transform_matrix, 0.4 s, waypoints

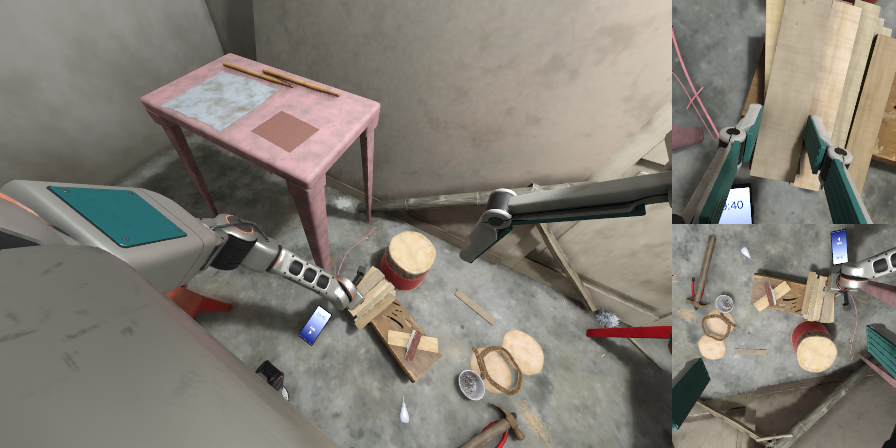R 485 -98 846, 0 0 -100, 0 100 0, 144. L 585 95 140, 33 -10 -94, -29 -96 0, 43. Camera 342 37 1039, 45 28 -85, 53 -85 0
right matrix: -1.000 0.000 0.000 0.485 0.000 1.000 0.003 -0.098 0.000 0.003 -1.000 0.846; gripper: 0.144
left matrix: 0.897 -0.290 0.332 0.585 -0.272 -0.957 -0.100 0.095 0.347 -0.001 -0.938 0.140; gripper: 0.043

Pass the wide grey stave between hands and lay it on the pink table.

left matrix: 0.897 -0.290 0.333 0.580 -0.272 -0.957 -0.100 0.097 0.348 -0.001 -0.938 0.243; gripper: 0.033
